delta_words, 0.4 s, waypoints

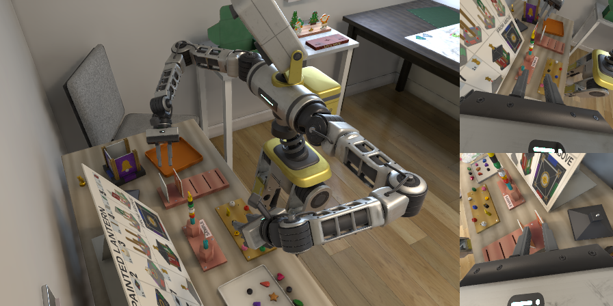R -239 863 990, 9 68 -73, -99 -2 -14, 24. L 25 741 620, -48 58 66, 81 0 59, 32. Base. Camera 1003, -1 64 77, 100 1 0

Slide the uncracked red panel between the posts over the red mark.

R right 41 down 14 near 14 tipaway 2 ccw 18 tipright 1 L right 0 B500500500
